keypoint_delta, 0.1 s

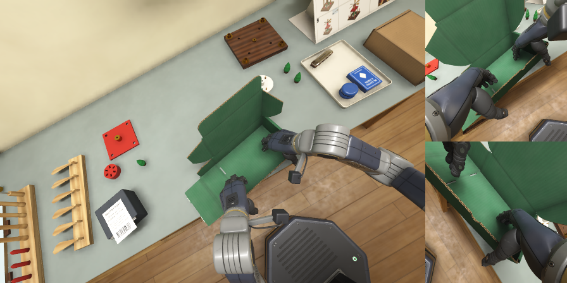R 115 658 186, 14 99 -8, -80 16 58, 96, tips 15 -12 123, 21 106 124, 4 105 125, -13 107 122, -28 104 102. L 1 604 51, 29 96 3, 34 -7 -94, 73, tips 15 -3 124, 21 -89 125, 4 -92 125, -13 -90 121, -28 -93 108. Base. Camera 1484, -17 92 35, 98 18 0

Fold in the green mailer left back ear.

R500516500503491497518501486t500499500i500500500m500491502r500500500l500500500 L476482488506503552506489505t500488500i500512500m500512500r500512500l500513502 B500500500
